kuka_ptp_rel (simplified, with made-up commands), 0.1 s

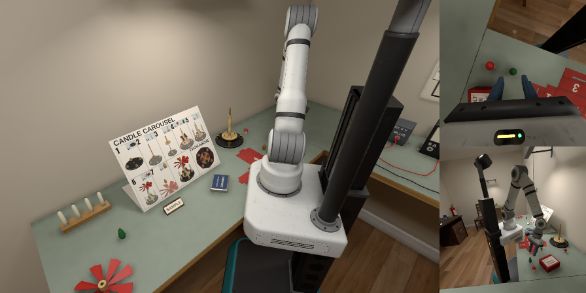R joints 91 29 129 -41 32 137, -28 -386 83, -35 7 -93, 19 98 0, 38. Torso joints 519. Base. Camera 156 649 725, 15 -80 -58, -98 -18 -1

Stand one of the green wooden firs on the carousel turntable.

PTP_REL {A1 0.15, A2 -0.02, A3 0.03, A4 -0.08, A5 -0.04, A6 -0.07}
